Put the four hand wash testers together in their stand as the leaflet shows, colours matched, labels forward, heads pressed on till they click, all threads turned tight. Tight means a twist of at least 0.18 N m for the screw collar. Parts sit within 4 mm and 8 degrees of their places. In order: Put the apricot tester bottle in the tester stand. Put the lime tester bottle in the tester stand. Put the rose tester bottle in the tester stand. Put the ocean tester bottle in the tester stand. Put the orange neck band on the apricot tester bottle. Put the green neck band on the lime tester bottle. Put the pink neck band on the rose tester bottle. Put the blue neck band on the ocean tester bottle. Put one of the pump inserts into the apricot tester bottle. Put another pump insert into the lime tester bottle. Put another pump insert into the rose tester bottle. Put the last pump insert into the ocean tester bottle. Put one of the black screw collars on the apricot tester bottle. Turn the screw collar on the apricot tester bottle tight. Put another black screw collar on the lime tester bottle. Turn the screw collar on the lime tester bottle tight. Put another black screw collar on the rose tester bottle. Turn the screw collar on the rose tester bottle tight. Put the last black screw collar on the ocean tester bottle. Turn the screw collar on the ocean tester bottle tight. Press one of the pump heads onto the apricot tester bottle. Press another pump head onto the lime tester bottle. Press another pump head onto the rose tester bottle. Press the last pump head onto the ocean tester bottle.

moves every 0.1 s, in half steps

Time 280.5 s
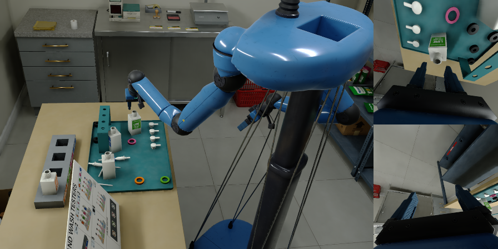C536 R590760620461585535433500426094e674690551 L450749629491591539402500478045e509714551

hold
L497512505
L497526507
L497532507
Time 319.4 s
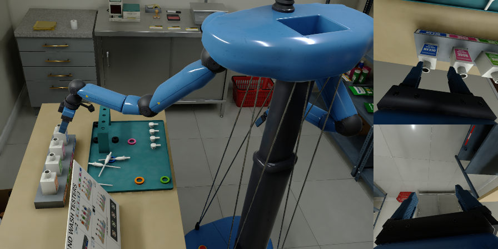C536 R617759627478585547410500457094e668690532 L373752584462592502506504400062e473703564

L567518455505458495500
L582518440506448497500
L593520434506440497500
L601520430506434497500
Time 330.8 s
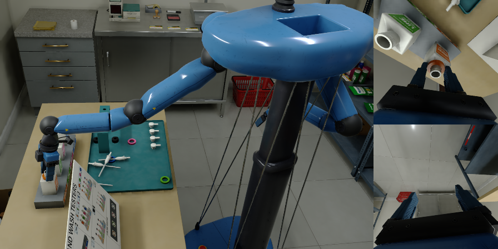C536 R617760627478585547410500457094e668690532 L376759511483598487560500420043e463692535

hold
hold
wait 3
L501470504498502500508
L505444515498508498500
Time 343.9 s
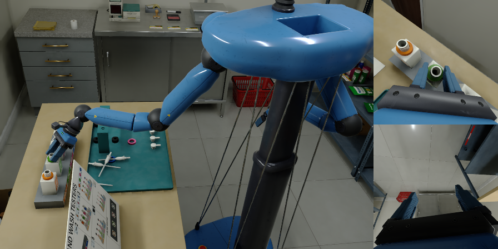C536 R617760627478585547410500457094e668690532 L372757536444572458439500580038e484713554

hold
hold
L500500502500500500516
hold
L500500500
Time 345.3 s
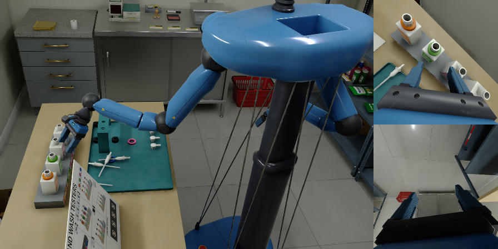C536 R617760627478585547410500457094e668690532 L386752551452585476435485575062e492718555

L596512598552492476500
L596508600552492472500
L598504600551492470500
L602502599551494468500
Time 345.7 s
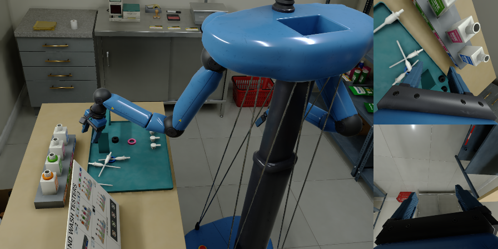C536 R617760627478585547410500457094e668690532 L405753571468595505428472564062e500722556

L605498596551498466500
L605498594546498465500
L604514588535496461500
L601534581523494459500
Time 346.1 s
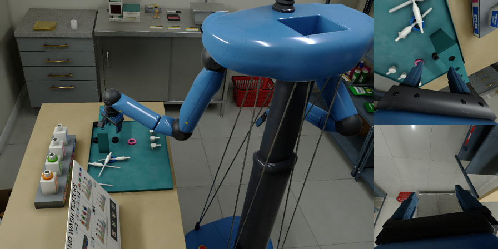C536 R617760627478585547410500457094e668690532 L428753591491592537419471551062e509725555

L584554566507486460500
L564568551493482463500
L545570536491486473500
L527560523493490485500
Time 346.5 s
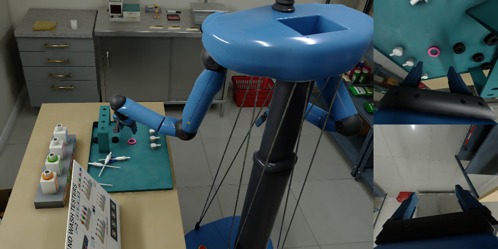C536 R617760627478585547410500457094e668690532 L446768606513591539409496540062e513726557

L514544512
L507528505
L502514502500500500500
L500504502
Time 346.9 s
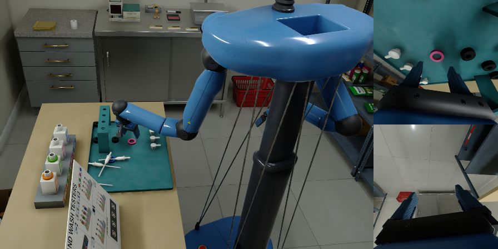C536 R617760627478585547410500457094e668690532 L448775607515591538408499538062e514726558

hold
hold
L500500500
hold
L500502500
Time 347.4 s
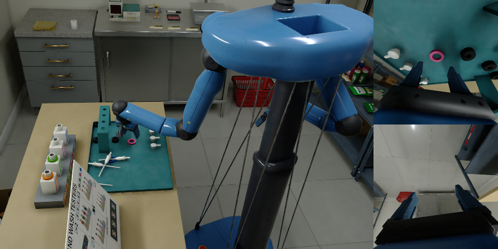C536 R617760627478585547410500457094e668690532 L448775608515591538408499538062e514726558

L500514502
L501526504
L503532504500500498500
L503534504
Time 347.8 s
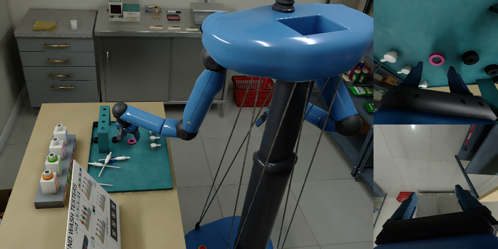C536 R617760627478585547410500457094e668690532 L448779608515591538408500538062e513726558

L501528504
L501522504
L501516504
L500510502
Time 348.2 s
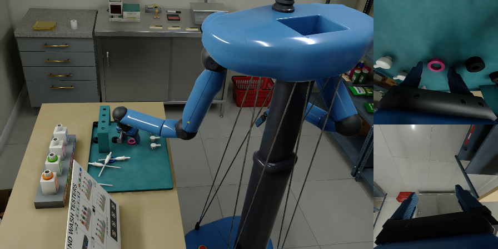C536 R617760627478585547410500457094e668690532 L448786609516591538408500539062e513726558

hold
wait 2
L502500500500500500460
L502502500500500500460
L500502500500500500460
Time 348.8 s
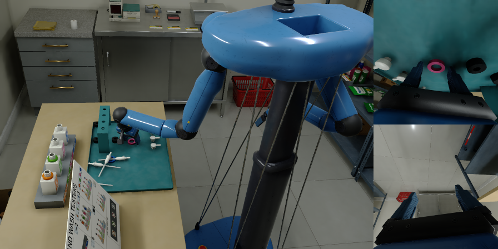C536 R617760627478585547410500457094e668690532 L448786609516591538408500538061e513726558

L500500500500500500460
L500498500500500500461
hold
hold
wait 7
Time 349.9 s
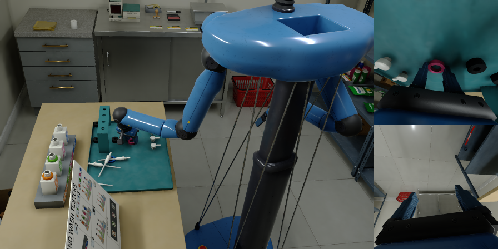C536 R617760627478585547410500457094e668690532 L448786609516591538408500539038e513726558

L500470500
L496438501
L484418493500496500500
L470406483502492500500
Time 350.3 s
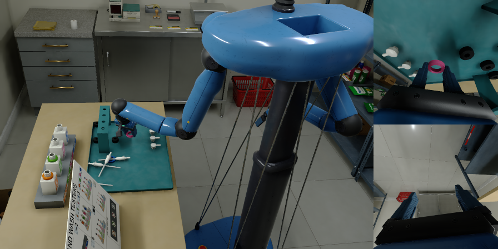C536 R617760627478585547410500457094e668690532 L446772608514591538407500536038e513725558

L453404476504486497500
L440410471503478495500
L424422465501466494500
L414436463499456492500
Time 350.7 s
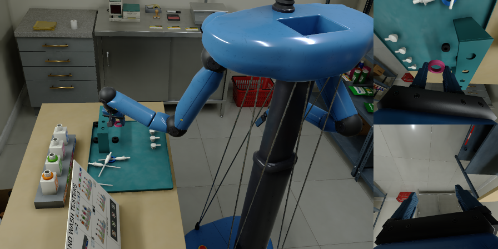C536 R617760627478585547410500457094e668690532 L431753601509590542401503515038e502722558

L403462459494448491500
L394488453488442492500
L391498449487440494500
L392498447489440498500
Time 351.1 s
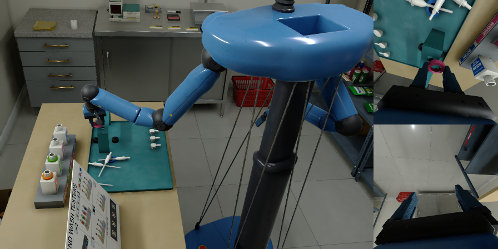C536 R617760627478585547410500457094e668690532 L408750591497593537405508471038e488715558

L394498443492442500500
L397496440494446501500
L398490436497450505500
L402486435500456508500
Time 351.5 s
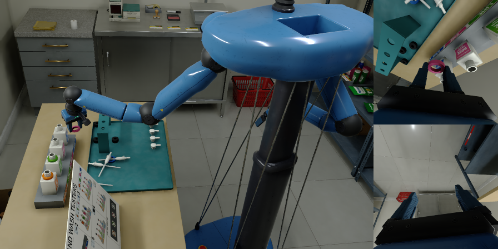C536 R617760627478585547410500457094e668690532 L387749579485594531421507439038e475706555

L413482439500464512500
L425482447498470513500
L443496458498478511500
L462510469500486508500
